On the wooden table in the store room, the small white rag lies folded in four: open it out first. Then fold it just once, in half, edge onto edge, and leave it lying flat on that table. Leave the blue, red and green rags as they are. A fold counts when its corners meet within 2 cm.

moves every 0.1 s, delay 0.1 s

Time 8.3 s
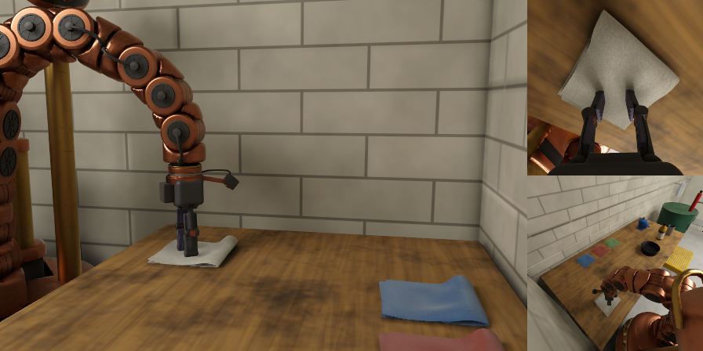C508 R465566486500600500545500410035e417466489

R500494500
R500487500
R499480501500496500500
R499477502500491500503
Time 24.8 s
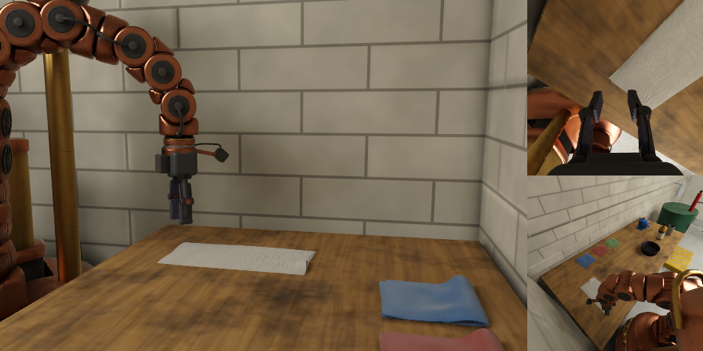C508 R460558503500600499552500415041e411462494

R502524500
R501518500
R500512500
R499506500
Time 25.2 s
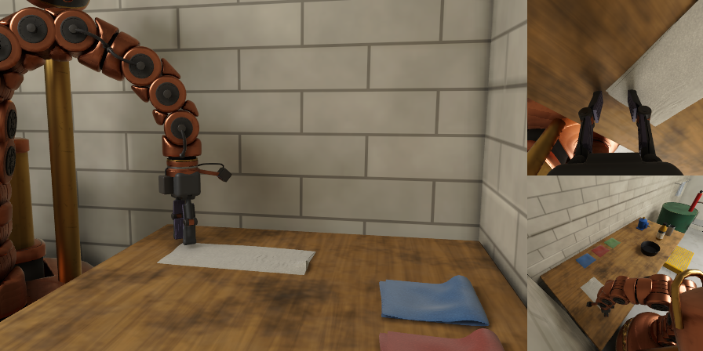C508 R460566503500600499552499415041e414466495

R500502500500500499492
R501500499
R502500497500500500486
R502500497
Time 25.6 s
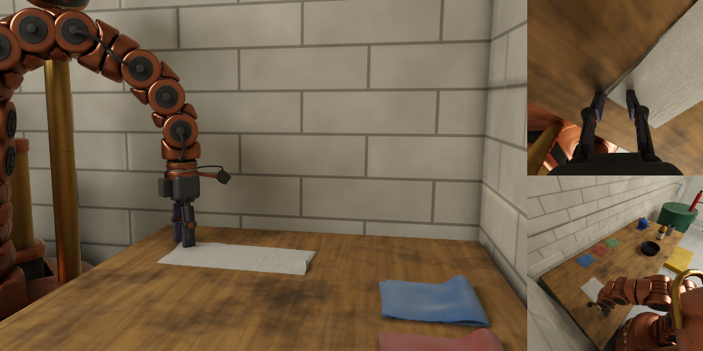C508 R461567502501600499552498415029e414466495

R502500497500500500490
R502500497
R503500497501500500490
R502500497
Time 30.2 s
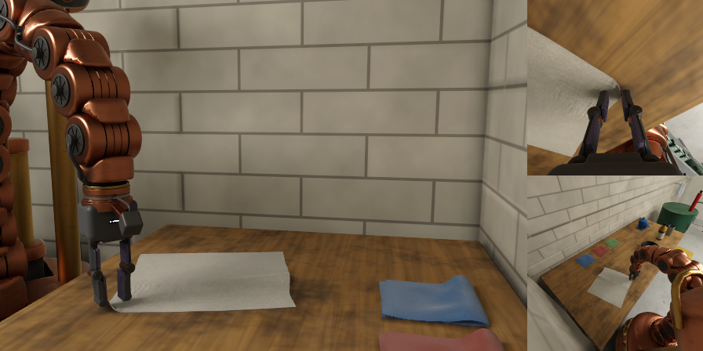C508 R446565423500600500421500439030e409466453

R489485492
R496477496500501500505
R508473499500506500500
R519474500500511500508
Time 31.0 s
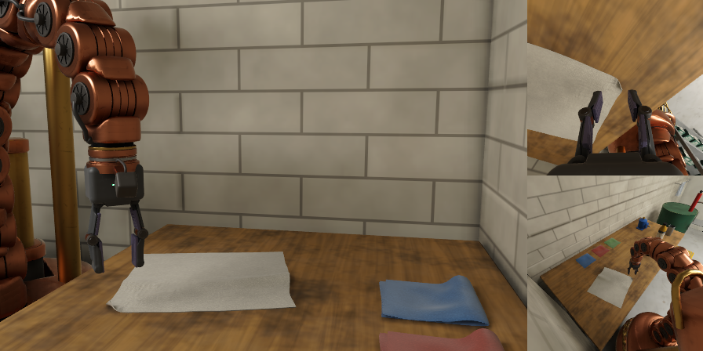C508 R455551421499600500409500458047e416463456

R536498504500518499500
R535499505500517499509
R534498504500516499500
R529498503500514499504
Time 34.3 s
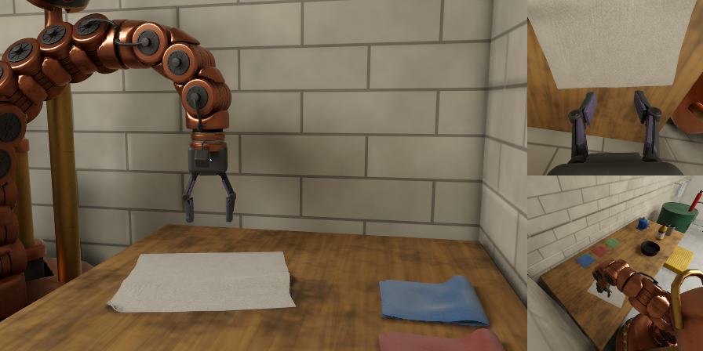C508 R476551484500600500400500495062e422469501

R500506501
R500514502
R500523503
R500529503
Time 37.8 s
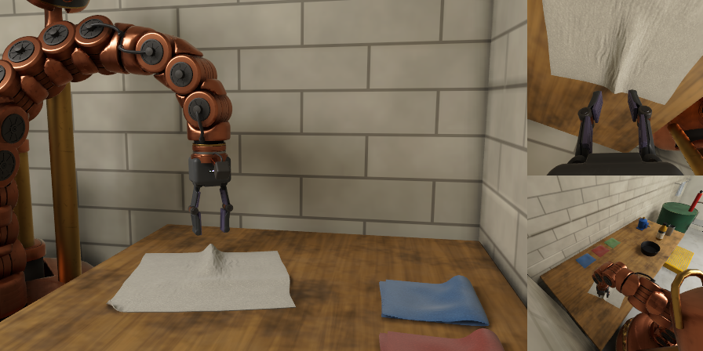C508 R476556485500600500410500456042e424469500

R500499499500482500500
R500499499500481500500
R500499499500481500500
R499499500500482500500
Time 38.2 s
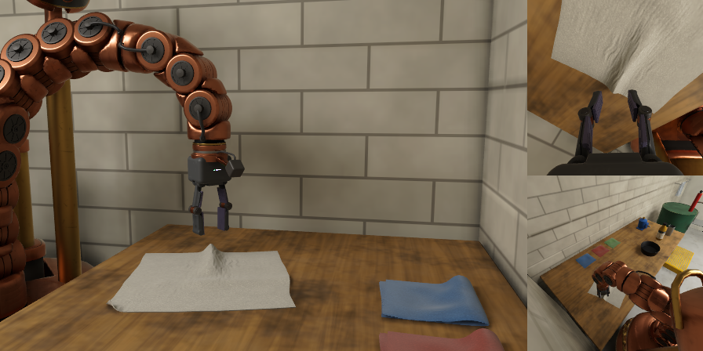C508 R476556485500600500426500433042e424468497

R499498500500482500500
R500498499500482500500
R500499499500482500500
R500499500500482500500
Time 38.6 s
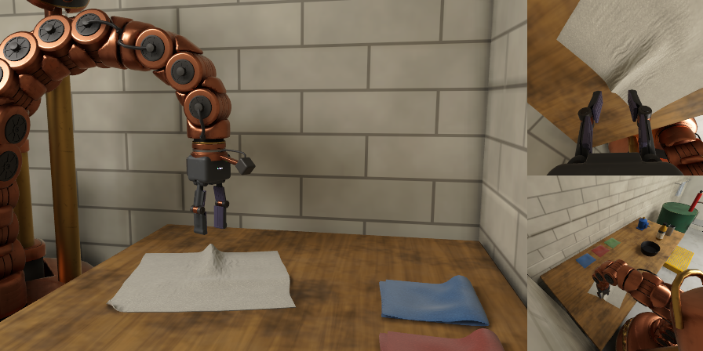C508 R476555485500600500446500416042e423467495

R500499499500482500500
R500499500500482500500
R500499500500481500500
R500499500500481500500
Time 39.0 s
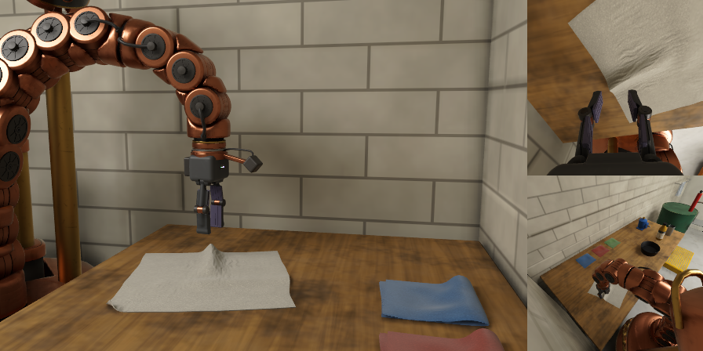C508 R476555485500600500470500405042e423466493

R500499499500482500500
R500499499500483500500
R500499499500485500500
R500500499500489500500
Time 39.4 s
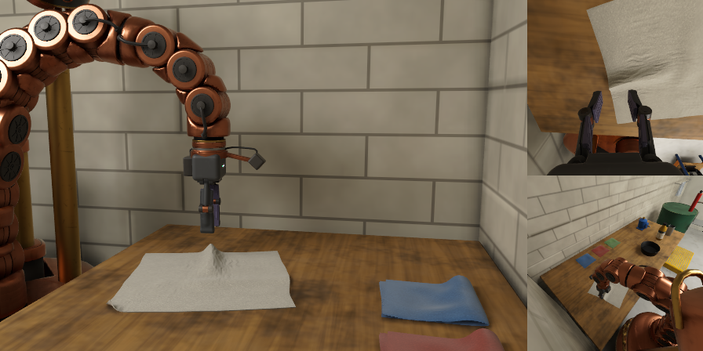C508 R476554485500600500496500400042e423465491

R500500500500493499500
R500500500500496499500
hold
hold
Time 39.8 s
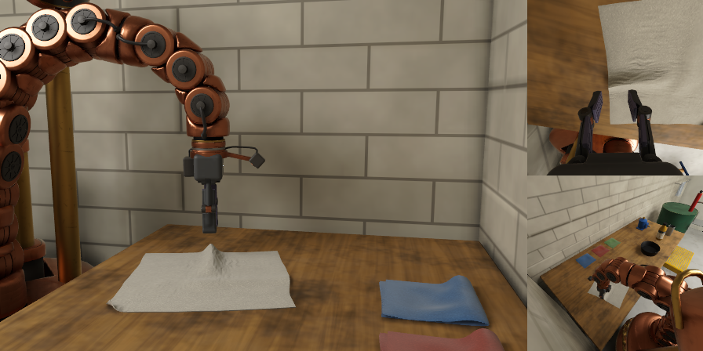C508 R476554484500600500506500400042e423465491

R500505500499500500500
R499511501
R499518501498500500500
R498521501
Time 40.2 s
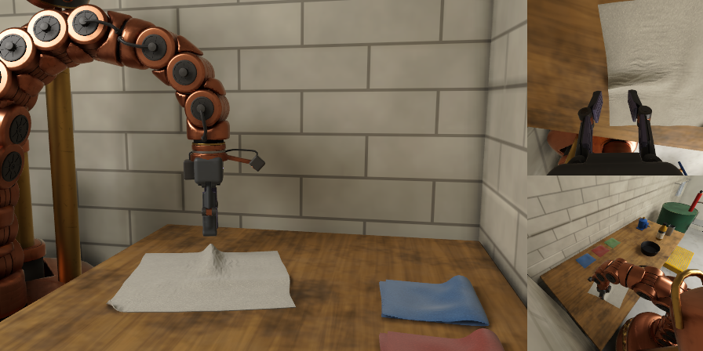C508 R476557485500600499506499400042e424467492

R499521501
R499518500499500500500
R499513500
R499508500
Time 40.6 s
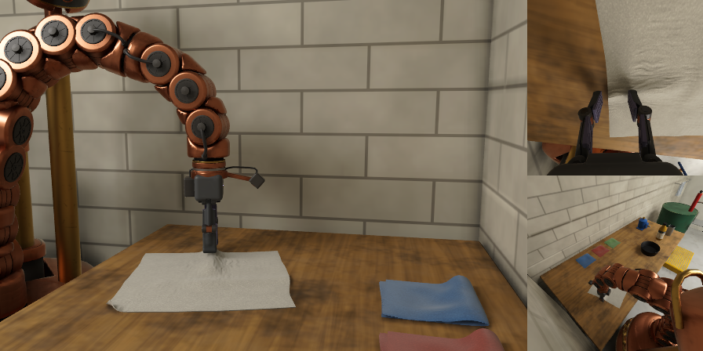C508 R476566485500600497506497400042e427470493

R500504499
hold
R501500500
hold
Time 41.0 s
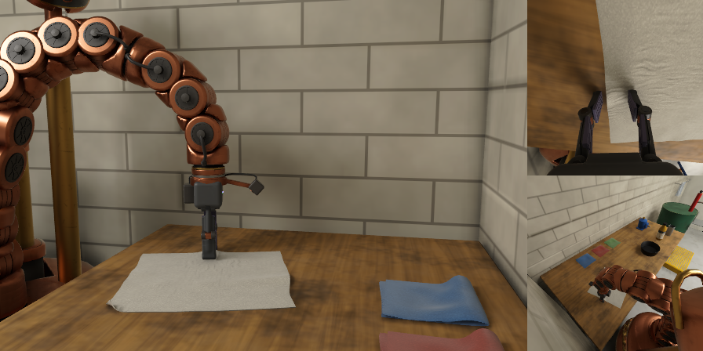C508 R476567485500600497506497400042e427470493

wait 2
R500500498500500500492
R500500497500500500486
R500500496
R500500496500500500484
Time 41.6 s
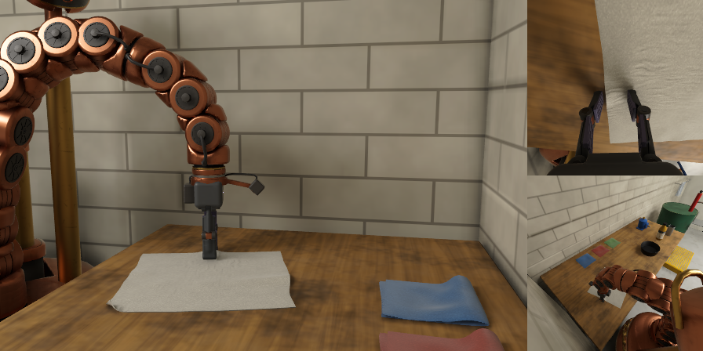C508 R476567484500600497506497400034e427470493

R500500496
R500501496
hold
hold
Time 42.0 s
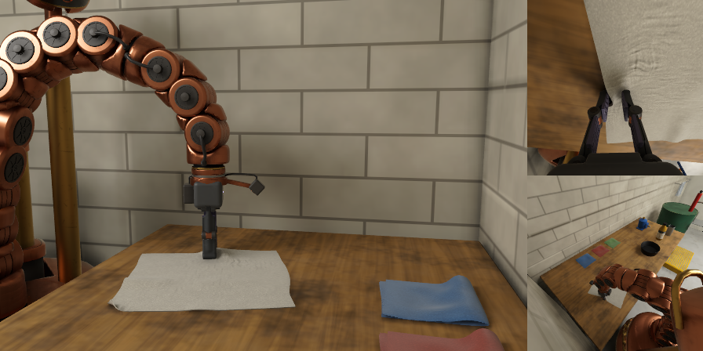C508 R476567483500600497506497400022e427470492

hold
hold
R500501498500500500490
R500501497500500500490
R500501496500500500490
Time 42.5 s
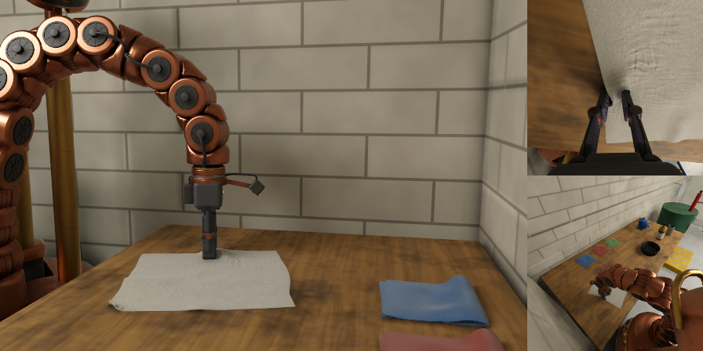C508 R476567482500600497506497400019e427470491

R500501496501500500492
R500501497501501500495
R501501497
R501501498500500500500
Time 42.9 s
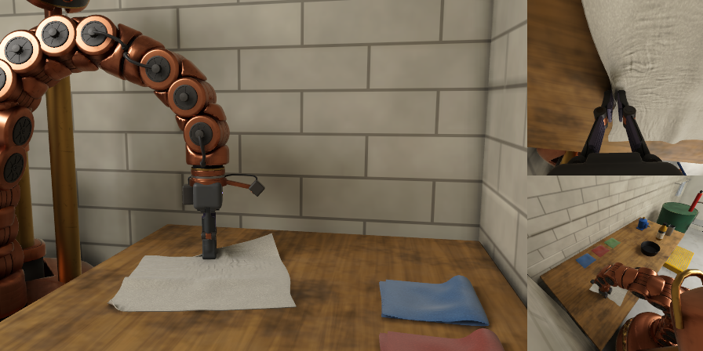C508 R476567481500600498505498400005e427470490

hold
hold
R500501500500500500495
hold
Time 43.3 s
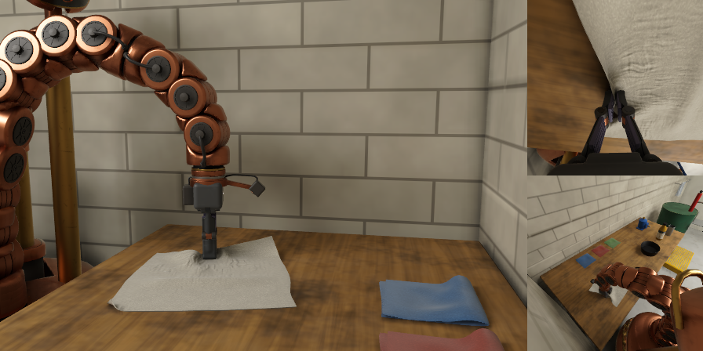C508 R476567480500600498505498400005e428470490

hold
hold
R500500499
R500497499
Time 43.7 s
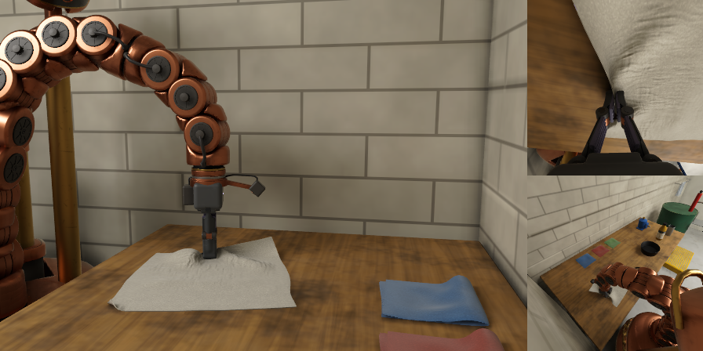C508 R476567480500600498505498400002e428470490

R500493498
R500491497
R500491497
R499495498
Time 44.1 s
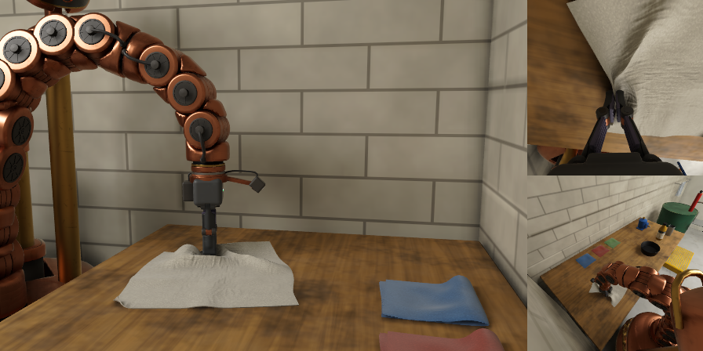C508 R476564479500600498505498400002e426469489

R499498499
hold
hold
hold
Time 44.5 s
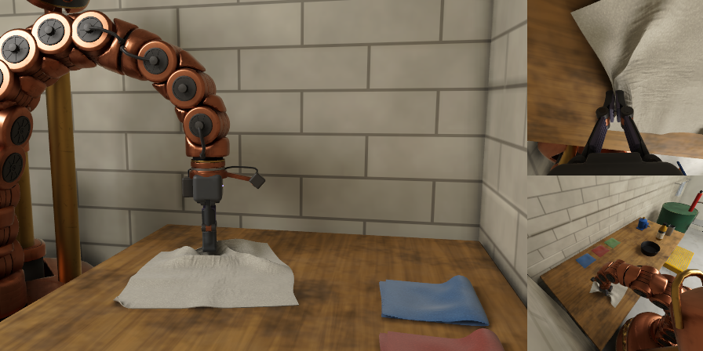C508 R476563479500600498505498400002e426468489

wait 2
R500496494
R500491486
R501486475
R502484467
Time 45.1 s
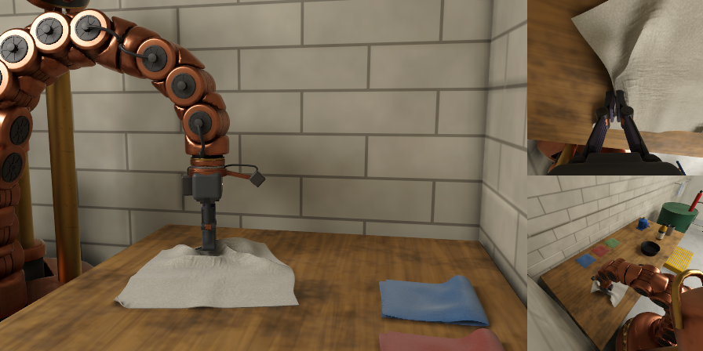C508 R476561475500600498505498400002e426467485

R503486460
R503490457
R502494456
R502496456
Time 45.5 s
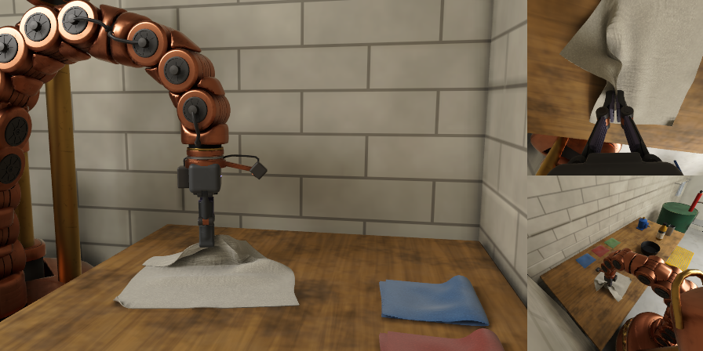C508 R477555458500600498505498400002e427465472

R502499455
R502501455
R503502456
R503503459
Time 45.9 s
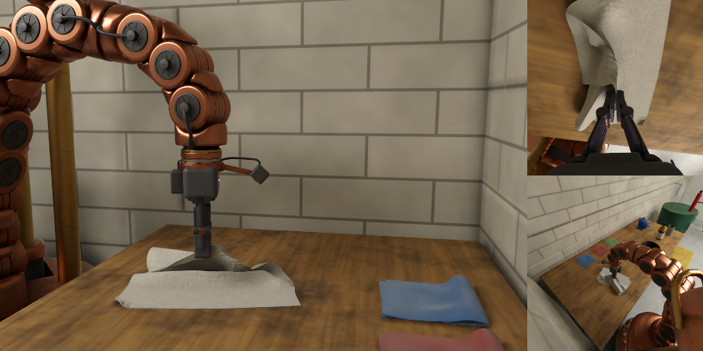C508 R478555439500600498505498400002e429467459

R502503468
R500502479
R500500490
R500500497
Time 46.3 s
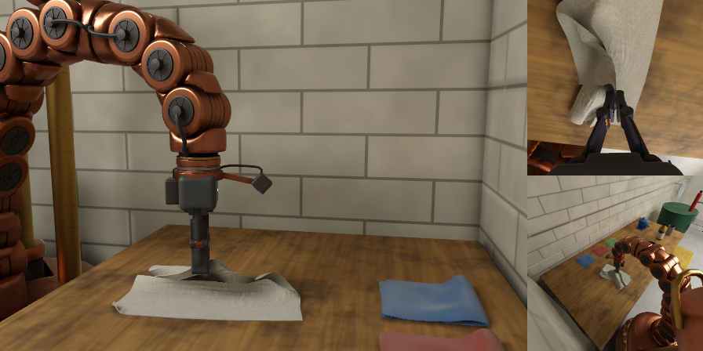C508 R479556427500600498505498400002e430468452

hold
R500500500
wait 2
R501496505500501500500
R502491511500502500500
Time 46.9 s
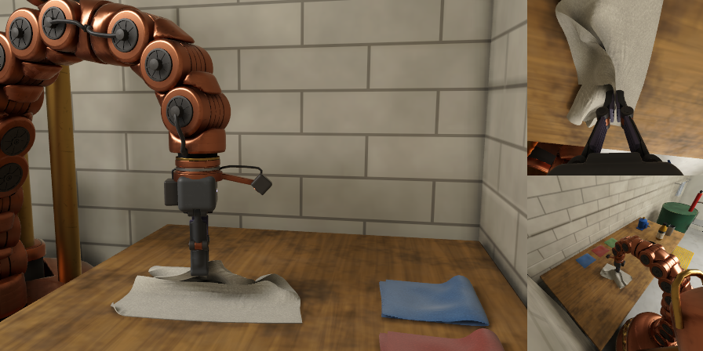C508 R479556427500600498505498400002e430468452

R503484518500503500500
R504480523501504500500
R505478527502505500500
R506478527502505500500
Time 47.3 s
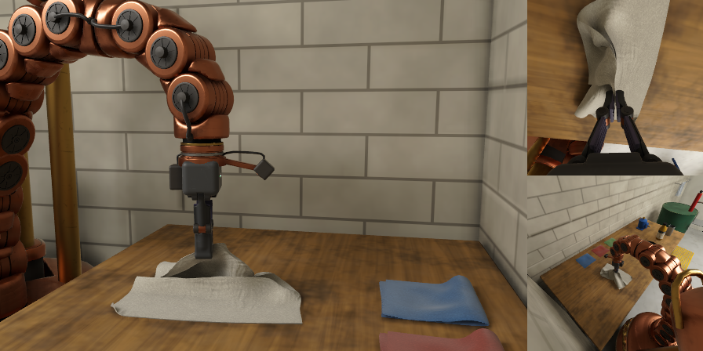C508 R480549435500600498500498400002e429465459

R505478527501504500500
R504479525501504500500
R504483520501504500500
R503489514
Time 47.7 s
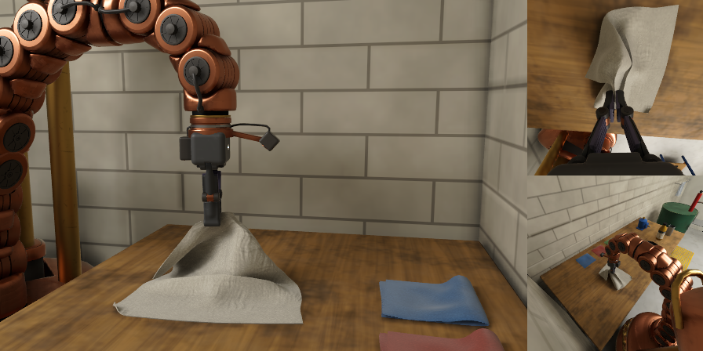C508 R482540446501600499494499400002e428462466

R501495507501501501500
R500499502
hold
R500500500
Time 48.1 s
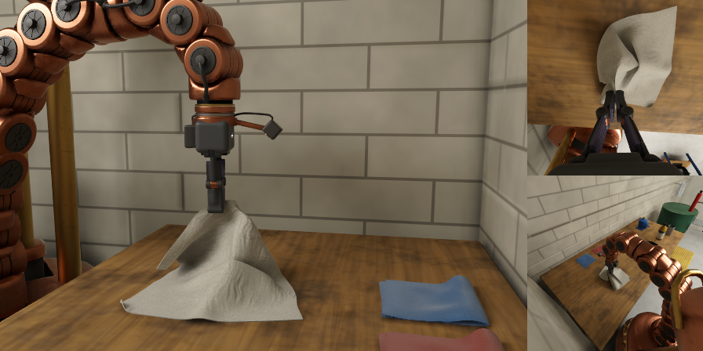C508 R483538449500600500492500400002e429461467

hold
hold
hold
hold
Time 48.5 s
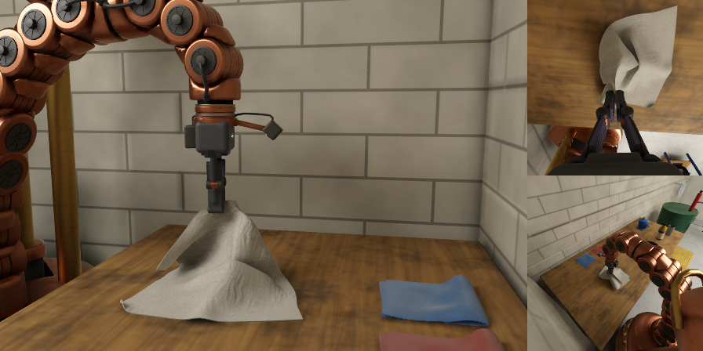C508 R483538449500600500492500400002e429461467

hold
hold
hold
hold
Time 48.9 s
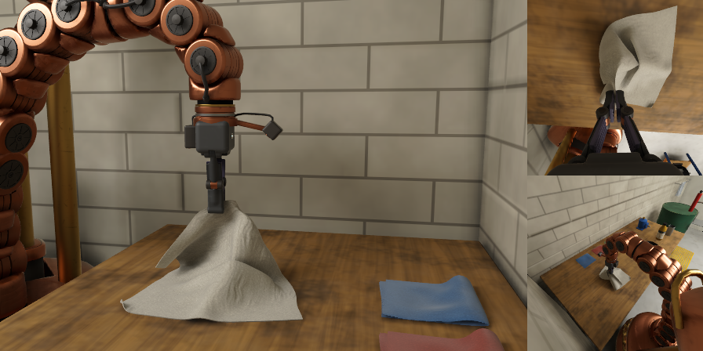C508 R483538449500600500492500400002e429461467

hold
hold
hold
hold
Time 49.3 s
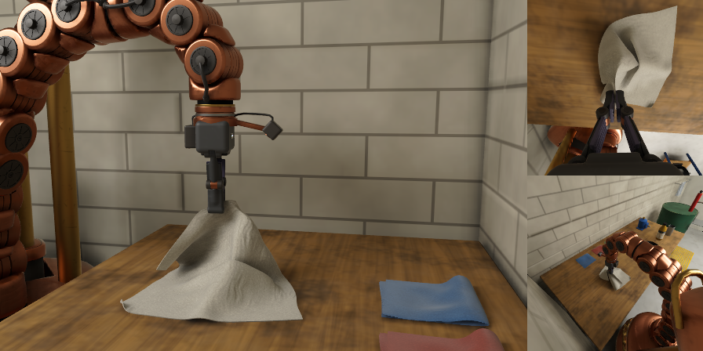C508 R483538449500600500492500400002e429461467

hold
hold
hold
hold
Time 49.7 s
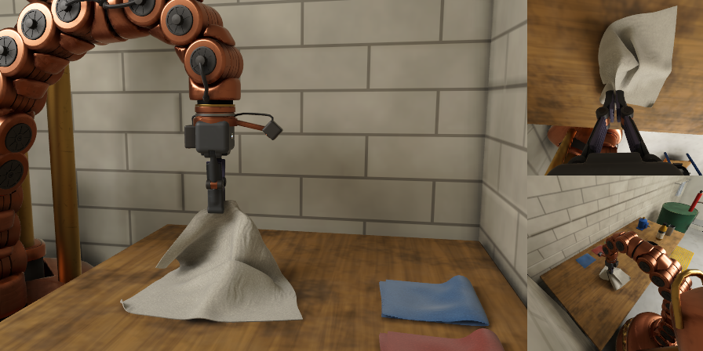C508 R483538449500600500492500400002e429461467

hold
hold
hold
hold
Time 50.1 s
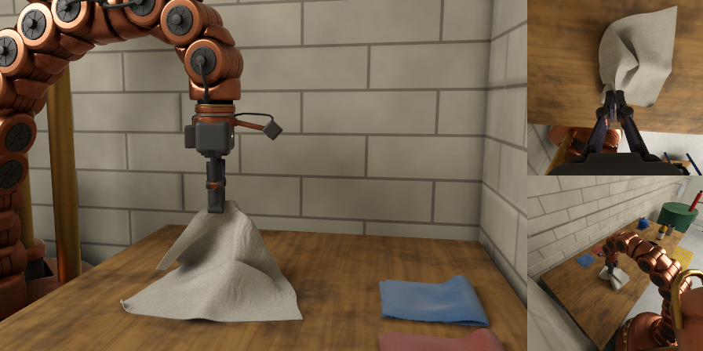C508 R483538449500600500492500400002e429461467

hold
hold
hold
hold
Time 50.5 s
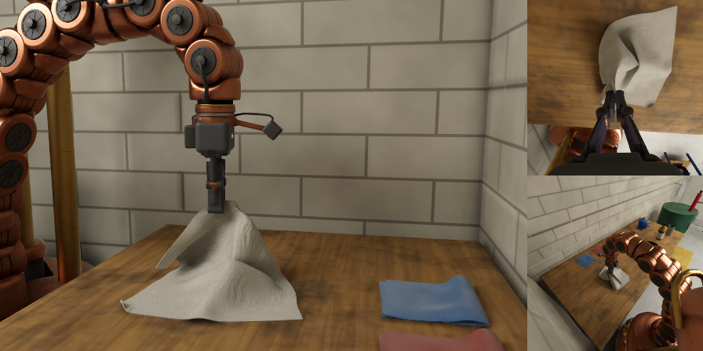C508 R483538449500600500492500400002e429461467

R499500499
R497501497500498500500
R494502495500496500500
R490504492500493500500
R488505490500490500500
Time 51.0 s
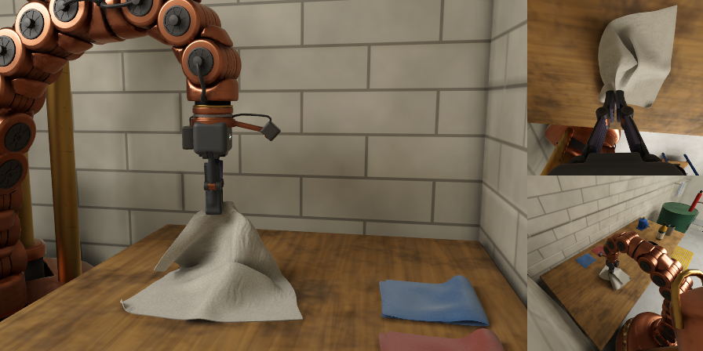C508 R481539447500600500496500400002e427461465

R487505489500489500500
R486506488500489500500
R486507489500489500500
R487508489500489500500
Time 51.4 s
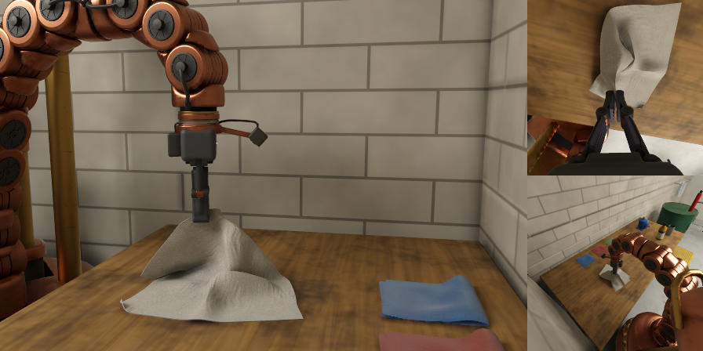C508 R476541443500600500512500401002e422461462

R489509489500489500500
R488511489500489500500
R488513490500489500500
R488515490499489500500
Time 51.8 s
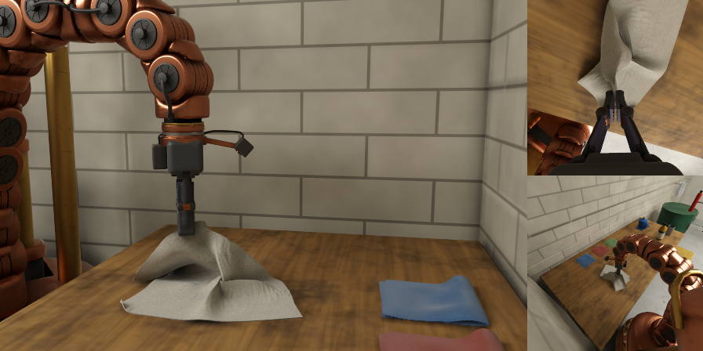C508 R471546438500600501528501404002e419461458

R490516490499489500500
R491516491500490500500
R491514493500492500500
R494510495500494500500
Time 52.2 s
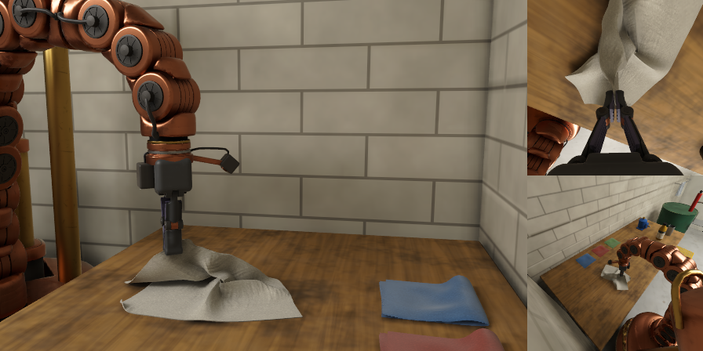C508 R466553434500600500542500409002e417463454

R497504497500496500500
hold
hold
hold
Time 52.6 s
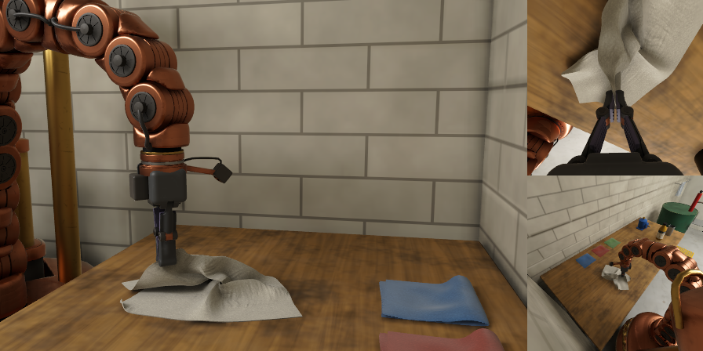C508 R465554433500600500546500411002e416464453

R501506497
R502512495
R502515494
R502514495
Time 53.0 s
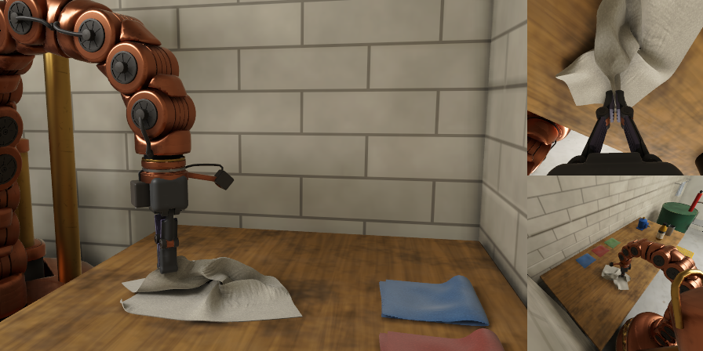C508 R466558432500600501546501411002e418466451

R501509497
hold
hold
hold
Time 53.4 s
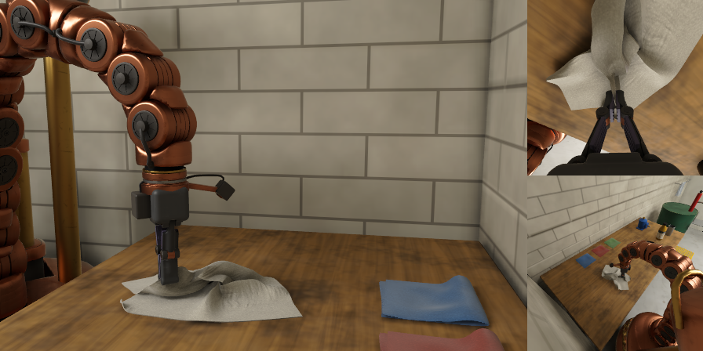C508 R466561431500600500546500411002e419467450

hold
R501499498500500500512
R501498497500500500522
R502497496
R502493495
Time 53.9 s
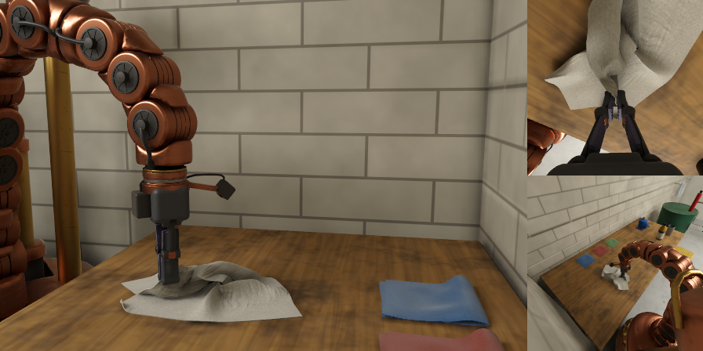C508 R467560430500600501546501411013e419467450

R503483495
R501474497499502500506
R498474501500509500500
R496480503500515500500
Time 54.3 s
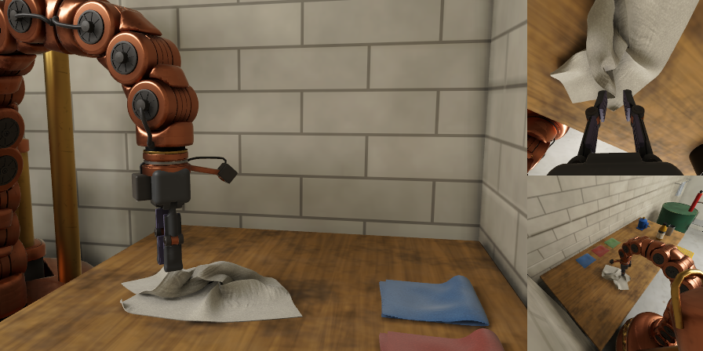C508 R467550429501600500539500408027e417463451

R494487505500518501500
R493493507500519501505
R493496507501520500500
R493497507501520500504
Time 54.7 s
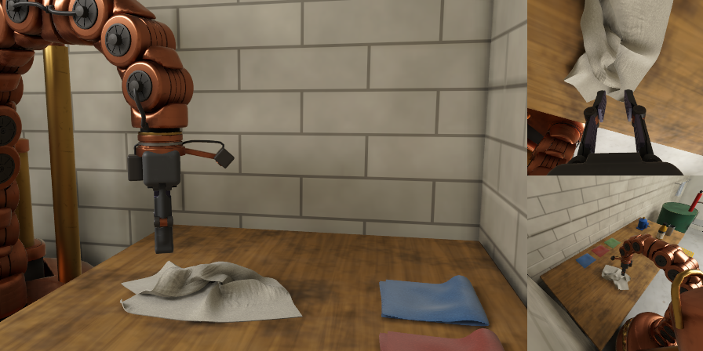C508 R464547431500600500515500401032e415461455

R492497508500520500500
R492498508500520500500
R492498508500520500500
R493498507500520501504
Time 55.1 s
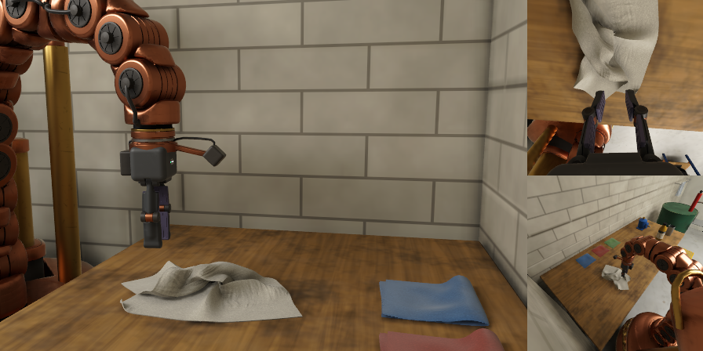C508 R461546435500600500486500401034e413460460

R493498507500519501500e496498508
R494499506501519500500
R493499506501519500500
R493499506500520500503
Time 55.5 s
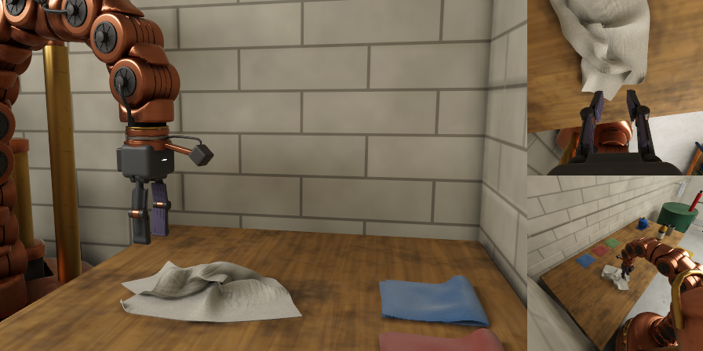C508 R458546438500600500458500409038e411459464

R493500506500520500500
R493500506500520500500
R493501506500519500500
R493501506500519500500
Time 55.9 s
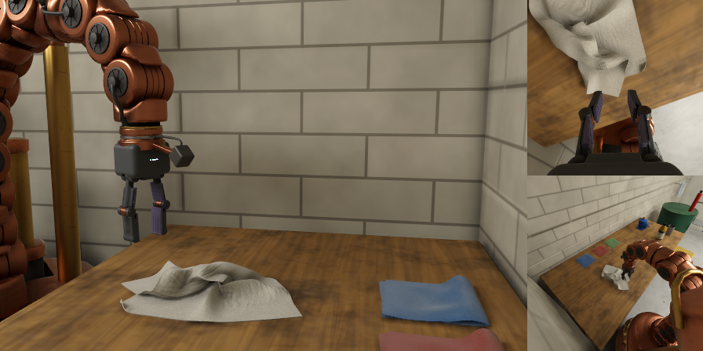C508 R456546440500600500434500425041e410459470

R493501505500520500500
R494501505500520501500
R494502505501519500500
R494502504501519500500
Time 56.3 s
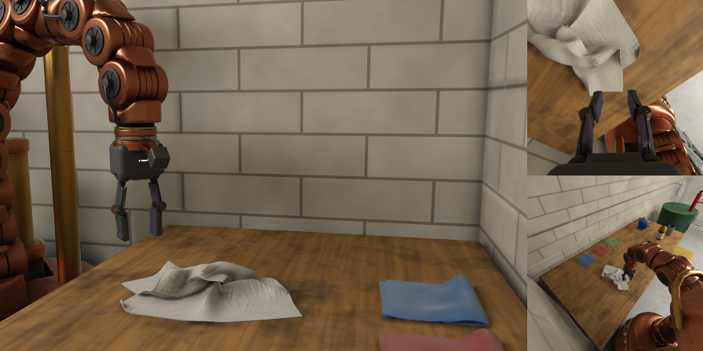C508 R453546442500600500415500447041e409460474

R493501504500520500500
R494501505500520500500
R494502505500519500500
R494502504500519500500
